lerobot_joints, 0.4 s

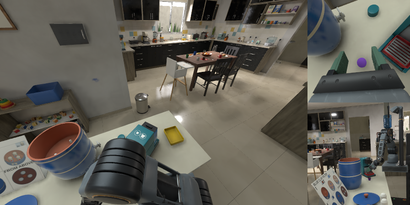R joints -74 34 123 -93 45 -29, 309 372 127, 77 9 -64, 11 -99 -1, 64. Torso joints 470. Base. Camera 24 148 780, 77 -17 -62, -22 -98 0
{"j1.pos": -73.6, "j2.pos": 34.2, "j3.pos": 122.9, "j4.pos": -92.6, "j5.pos": 45.3, "j6.pos": -29.5, "grip.pos": 68, "t1.pos": 469.8, "forward.pos": 0.0, "left.pos": 0.0, "turn_left.pos": 0.0}

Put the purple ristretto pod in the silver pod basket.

{"j1.pos": -74.7, "j2.pos": 43.6, "j3.pos": 120.9, "j4.pos": -101.2, "j5.pos": 46.0, "j6.pos": -19.4, "grip.pos": 68, "t1.pos": 469.9, "forward.pos": 0.2, "left.pos": 0.0, "turn_left.pos": 0.0}
